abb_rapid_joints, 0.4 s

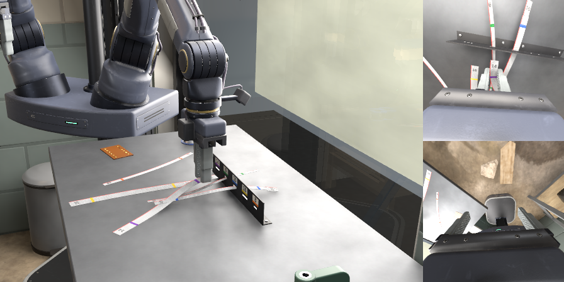R joints -58 43 -27 68 2 84 35, 439 75 1106, 0 0 -100, 0 -100 0, 110. L joints 26 35 -28 77 3 55 90, 409 574 891, 1 1 -100, 65 76 1, 17. Torso joints 511. Camera 1235 972 1294, -85 -39 -34, -42 91 0
T_ROB_R: MoveAbsJ [-57.6,42.7,-26.7,68.4,1.5,84.1,35.1], vmax, fine, tool0;
T_ROB_R: g_MoveTo 110.0;
T_ROB_L: MoveAbsJ [26.0,35.4,-28.4,77.3,3.4,54.8,90.1], vmax, fine, tool0;
T_ROB_L: g_MoveTo 16.8;
Set_torso [511.5];

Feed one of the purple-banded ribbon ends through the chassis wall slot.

T_ROB_R: MoveAbsJ [-57.5,42.8,-26.7,68.3,1.5,84.1,35.1], vmax, fine, tool0;
T_ROB_L: MoveAbsJ [24.0,28.9,-29.4,91.2,0.7,47.6,87.1], vmax, fine, tool0;
T_ROB_L: g_MoveTo 10.8;
